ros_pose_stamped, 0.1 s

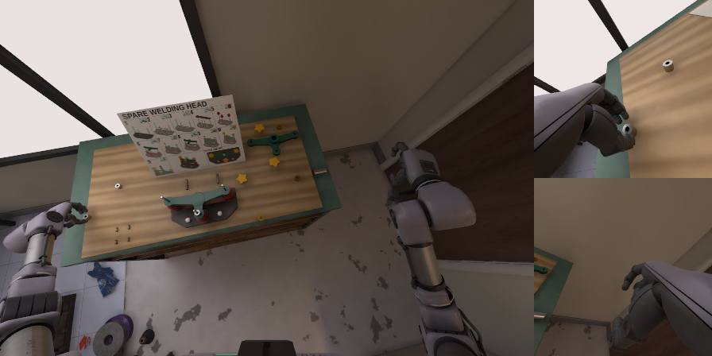R 468 -380 311, 34 -7 -94, 92 -18 34, 31, tips 15 15 109, 24 78 110, 5 43 74, -11 40 66, -27 38 59. L 366 755 38, 0 0 -100, -89 -46 0, 29, tips 15 -25 124, 22 -69 125, 5 -69 125, -11 -40 66, -27 -38 60. Base. Head 0 69. Camera 216 0 853, 36 0 -93, 0 -100 0
right_pose: {position: {x: 0.4684, y: -0.3797, z: 0.3113}, orientation: {x: 0.762, y: 0.624, z: 0.108, w: 0.137}}
right_gripper: {position: 0.0309}
right_thumb: {thumb_x: 0.0152, thumb_y: 0.0148, thumb_z: 0.1093}
right_index: {index_x: 0.0237, index_y: 0.0779, index_z: 0.1104}
right_middle: {middle_x: 0.0050, middle_y: 0.0434, middle_z: 0.0739}
right_ring: {ring_x: -0.0113, ring_y: 0.0404, ring_z: 0.0662}
right_little: {little_x: -0.0271, little_y: 0.0380, little_z: 0.0594}
left_pose: {position: {x: 0.3656, y: 0.7552, z: 0.0384}, orientation: {x: -0.853, y: 0.521, z: 0.001, w: 0.002}}
left_gripper: {position: 0.0286}
left_thumb: {thumb_x: 0.0152, thumb_y: -0.0252, thumb_z: 0.1245}
left_index: {index_x: 0.0224, index_y: -0.0688, index_z: 0.1251}
left_middle: {middle_x: 0.0050, middle_y: -0.0688, middle_z: 0.1254}
left_ring: {ring_x: -0.0113, ring_y: -0.0401, ring_z: 0.0660}
left_little: {little_x: -0.0271, little_y: -0.0377, little_z: 0.0596}
base: {forward: 0.0000, left: 0.0000, turn_left: 0.000}
head: {pan: 0.002, tilt: 1.198}

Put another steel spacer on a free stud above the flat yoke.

right_pose: {position: {x: 0.4686, y: -0.3796, z: 0.3113}, orientation: {x: 0.762, y: 0.624, z: 0.108, w: 0.137}}
right_gripper: {position: 0.0307}
right_thumb: {thumb_x: 0.0152, thumb_y: 0.0150, thumb_z: 0.1094}
right_index: {index_x: 0.0236, index_y: 0.0782, index_z: 0.1106}
right_middle: {middle_x: 0.0050, middle_y: 0.0437, middle_z: 0.0732}
right_ring: {ring_x: -0.0114, ring_y: 0.0403, ring_z: 0.0654}
right_little: {little_x: -0.0271, little_y: 0.0380, little_z: 0.0595}
left_pose: {position: {x: 0.3666, y: 0.7542, z: 0.0274}, orientation: {x: -0.853, y: 0.521, z: 0.001, w: 0.002}}
left_gripper: {position: 0.0186}
left_thumb: {thumb_x: 0.0152, thumb_y: -0.0310, thumb_z: 0.1244}
left_index: {index_x: 0.0224, index_y: -0.0649, index_z: 0.1251}
left_middle: {middle_x: 0.0050, middle_y: -0.0641, middle_z: 0.1254}
left_ring: {ring_x: -0.0113, ring_y: -0.0397, ring_z: 0.0658}
left_little: {little_x: -0.0273, little_y: -0.0377, little_z: 0.0597}
base: {forward: 0.0001, left: 0.0001, turn_left: 0.000}
